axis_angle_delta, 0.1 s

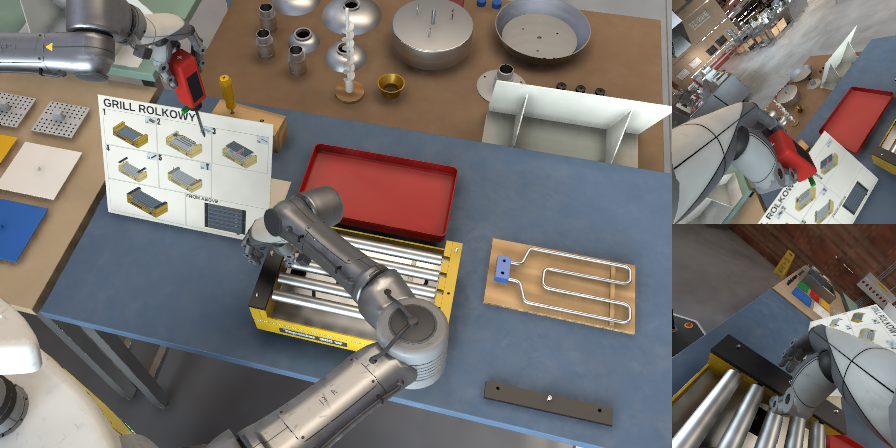R 556 62 132, 0 0 -100, -39 92 0, 47, tips 13 19 134, 25 82 135, 7 82 135, -11 83 131. L 644 297 467, 0 0 -100, -100 0 0, 36, tips 14 -24 134, 26 -75 135, 7 -76 135, -11 -47 60. Base. Camera 146 -482 1280, 41 36 -84, 61 -79 -4

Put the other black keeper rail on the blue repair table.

right position: -0.1 0.1 -0.2; rotation: 0.36 -0.92 0.14 0.2; gripper: 3.1; thumb: 0.2 0.9 0.0; index: 0.0 -0.9 0.0; middle: 0.0 -1.0 0.0; ring: 0.0 -0.9 0.0
left position: -0.1 0.0 0.1; gripper: 2.1; thumb: 0.4 -3.7 -1.3; index: -0.2 1.9 -0.6; middle: -0.1 1.9 -0.7; ring: 0.0 0.1 0.0
base: 0.0 0.0 0.0
